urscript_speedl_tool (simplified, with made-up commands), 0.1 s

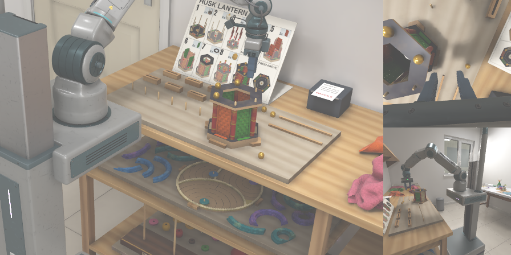R 232 837 1844, -1 100 0, 27 1 96, 34. Base. Camera 1027, 2 50 87, 100 -5 0

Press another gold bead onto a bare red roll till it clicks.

speedl(in_tool([-0.089, 0.130, 0.130, 0.00, 0.00, 0.00]), a=5)
rq_move(175)
set_base([0.000, 0.000, 0.00])
